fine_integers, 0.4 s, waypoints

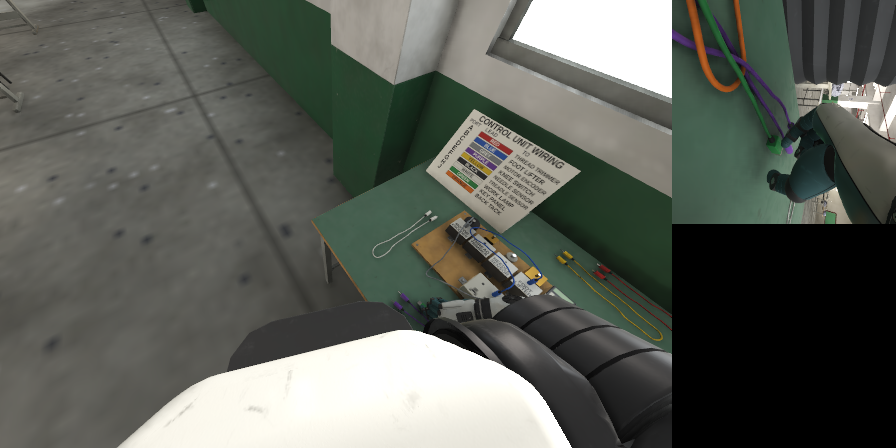R 160 -354 22, 66 23 -72, -32 95 1, 18, tips 15 25 124, 14 73 126, 7 44 74, -10 40 66, -21 39 60. Base. Head -12 57. Camera 55 -19 781, 53 -11 -84, -21 -98 0
16036,-35363,2245,-3753,23450,1676,1838,1509,2501,12404,1395,7297,12564,651,4379,7429,-977,3995,6595,-2138,3924,5962,0,0,0,-2154,10018

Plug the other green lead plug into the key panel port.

16194,-35700,2012,-3761,23482,1522,1366,1512,2512,12404,1605,6309,12450,594,4375,7436,-1014,4004,6620,-2105,3848,5963,-10,-8,0,-2154,10018
